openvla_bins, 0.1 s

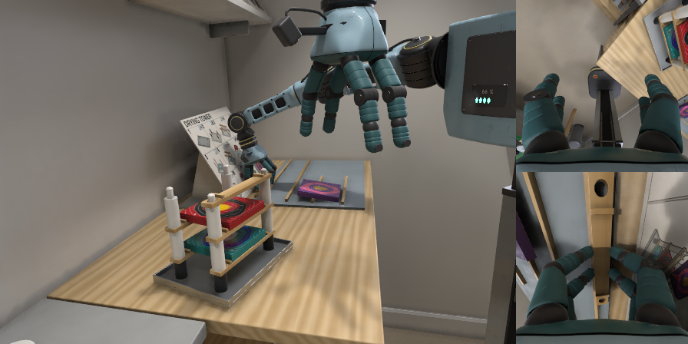R 23 39 1180, 37 92 16, -89 30 35, 19, tips 19 -18 131, 19 17 131, -19 17 131, -19 -18 131. L 108 -50 424, 6 96 26, -40 -21 89, 112, tips 19 66 131, 19 -66 131, -19 -66 131, -19 66 131. Base. Camera 372, -6 -96 -26

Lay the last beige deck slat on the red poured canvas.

127 120 125 128 128 128 9 128 128 128 128 128 128 128 128 128 128 128 128 128 128 128 128 128 128 255 128 128 128 128 128 128 128 128 128 128 128 128 128 128 128
